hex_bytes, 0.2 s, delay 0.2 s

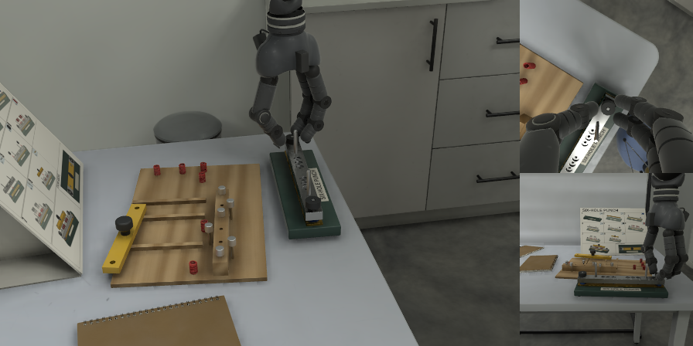R 37 486 1030, 3 100 1, 85 -3 53, 23, tips 0 -23 176, 15 22 178, -15 22 178. Camera 553, -2 48 88, 100 3 0

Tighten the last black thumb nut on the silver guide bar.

80480C7FB800800802D98800800800800800800800800800
